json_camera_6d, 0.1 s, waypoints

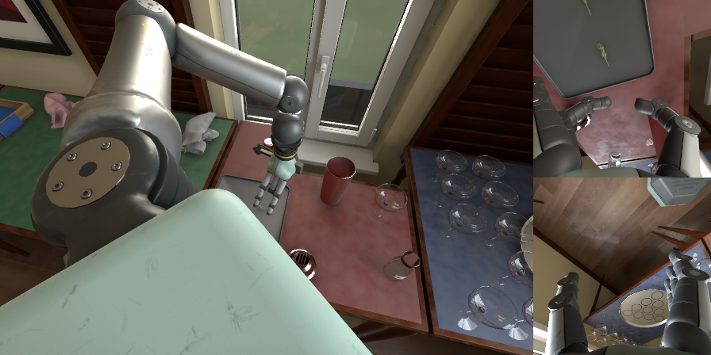R 626 455 159, 0 60 80, -62 -63 47, 126, tips 0 -75 145, 23 74 147, 0 74 147, -23 74 147. L 47 25 758, 0 60 80, 57 -65 50, 30, tips 0 26 129, 23 -103 129, 0 -22 131, -23 -103 129. Base. Head 52 53. Camera 1483, 0 -60 -80
{"right": {"position": [0.626, 0.455, 0.159], "rotation": [-0.787, 0.495, -0.369, -0.617, -0.631, 0.470], "gripper": 0.126, "thumb": [0.000, -0.075, 0.145], "index": [0.023, 0.074, 0.147], "middle": [0.000, 0.074, 0.147], "ring": [-0.023, 0.074, 0.147]}, "left": {"position": [0.047, 0.025, 0.758], "rotation": [-0.821, -0.457, 0.342, 0.571, -0.654, 0.496], "gripper": 0.030, "thumb": [0.000, 0.026, 0.129], "index": [0.023, -0.103, 0.129], "middle": [0.000, -0.022, 0.131], "ring": [-0.023, -0.103, 0.129]}, "base": [0.000, 0.000, 0.000], "head": [0.905, 0.929]}

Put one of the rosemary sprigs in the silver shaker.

{"right": {"position": [0.626, 0.456, 0.159], "rotation": [-0.787, 0.496, -0.368, -0.617, -0.631, 0.470], "gripper": 0.126, "thumb": [0.000, -0.075, 0.145], "index": [0.023, 0.074, 0.147], "middle": [0.000, 0.074, 0.147], "ring": [-0.023, 0.074, 0.147]}, "left": {"position": [0.030, 0.039, 0.771], "rotation": [-0.828, -0.449, 0.336, 0.561, -0.660, 0.500], "gripper": 0.026, "thumb": [0.000, 0.025, 0.129], "index": [0.023, -0.103, 0.128], "middle": [0.000, -0.021, 0.131], "ring": [-0.023, -0.102, 0.130]}, "base": [0.000, 0.000, -0.001], "head": [0.899, 0.929]}
